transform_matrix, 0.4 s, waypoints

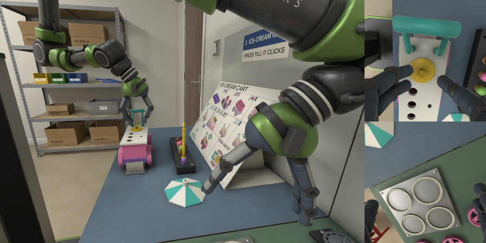R 552 -342 119, -17 5 -98, 93 -33 -17, 126, tips 0 -75 146, 12 74 147, -12 74 147. L 340 78 139, 0 2 -100, 100 -1 0, 33, tips 0 25 145, 12 -25 147, -12 -26 146. Base. Camera 399 -541 313, 17 94 -29, 99 -17 1
right matrix: 0.336 0.927 -0.168 0.552 0.942 -0.333 0.049 -0.342 -0.010 -0.175 -0.985 0.119; gripper: 0.126; thumb: 0.000 -0.075 0.146; index: 0.012 0.074 0.147; middle: -0.012 0.074 0.147
left matrix: 0.006 1.000 0.000 0.340 1.000 -0.006 0.022 0.078 0.022 0.000 -1.000 0.139; gripper: 0.033; thumb: 0.000 0.025 0.145; index: 0.012 -0.025 0.147; middle: -0.012 -0.026 0.146
base: 0.000 0.000 0.000

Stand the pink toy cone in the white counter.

right matrix: 0.336 0.927 -0.168 0.552 0.942 -0.333 0.048 -0.342 -0.011 -0.174 -0.985 0.119
left matrix: 0.044 0.999 0.001 0.414 0.999 -0.044 0.012 0.063 0.012 0.001 -1.000 0.138; gripper: 0.032; middle: -0.012 -0.025 0.146
